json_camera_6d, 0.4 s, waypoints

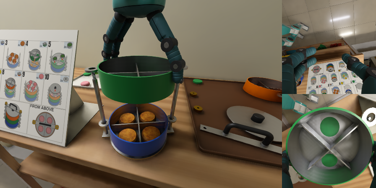R -5 -52 229, 0 87 49, -80 -30 52, 126, tips 0 -82 141, 12 84 140, -12 84 140. L -469 -77 -45, 0 86 51, -88 -24 41, 51, tips 0 35 146, 12 -34 147, -12 -34 146. Base. Head -30 30. Camera 261, 0 -87 -50
{"right": {"position": [-0.005, -0.052, 0.229], "rotation": [-0.599, 0.388, -0.700, -0.801, -0.296, 0.521], "gripper": 0.126, "thumb": [0.000, -0.082, 0.141], "index": [0.012, 0.084, 0.140], "middle": [-0.012, 0.084, 0.140]}, "left": {"position": [-0.469, -0.077, -0.045], "rotation": [-0.475, 0.446, -0.759, -0.880, -0.238, 0.411], "gripper": 0.051, "thumb": [0.000, 0.035, 0.146], "index": [0.012, -0.034, 0.147], "middle": [-0.012, -0.034, 0.146]}, "base": [0.000, 0.000, 0.000], "head": [-0.525, 0.525]}

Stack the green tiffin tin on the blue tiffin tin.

{"right": {"position": [-0.005, -0.043, 0.233], "rotation": [-0.599, 0.388, -0.700, -0.801, -0.296, 0.521], "gripper": 0.126, "thumb": [0.000, -0.056, 0.149], "index": [0.012, 0.062, 0.148], "middle": [-0.012, 0.062, 0.148]}, "left": {"position": [-0.469, -0.077, -0.045], "rotation": [-0.476, 0.445, -0.759, -0.879, -0.237, 0.413], "gripper": 0.052, "thumb": [0.000, 0.035, 0.146], "index": [0.012, -0.034, 0.147], "middle": [-0.012, -0.034, 0.147]}, "base": [0.000, 0.000, 0.000], "head": [-0.523, 0.525]}
